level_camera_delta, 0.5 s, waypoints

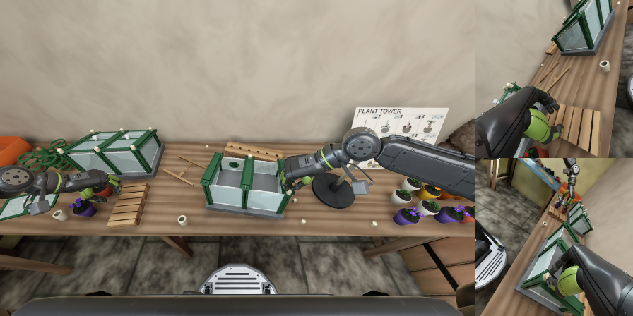R 167 438 259, -1 100 1, -99 -1 13, 0, tips 14 37 124, 16 54 125, 6 44 68, -10 41 60, -21 40 55. L -449 508 270, 0 100 0, -65 0 -76, 29, tips 15 -25 124, 24 -69 126, 6 -69 125, -10 -40 66, -21 -39 60. Base. Head 0 49. Camera 650, 0 75 66, 100 0 0

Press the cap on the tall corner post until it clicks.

R500504499498500499500t502506499i501494498m500500500r500500501l500499501 L501500501500500500499t500500500m500500500r500501500l500500500 B500500500
